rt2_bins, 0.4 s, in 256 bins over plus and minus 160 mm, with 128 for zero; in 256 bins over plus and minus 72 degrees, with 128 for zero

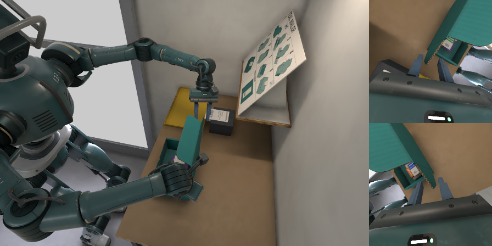R 612 -124 992, 4 42 -91, 93 -34 -11, 38. L 611 193 990, 4 -42 -91, -95 -31 10, 38. Base. Camera 677 -464 1637, -15 68 -72, 98 21 0

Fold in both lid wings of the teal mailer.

0 115 132 127 128 140 98 180 113 123 127 128 142 162 181 128 128 128
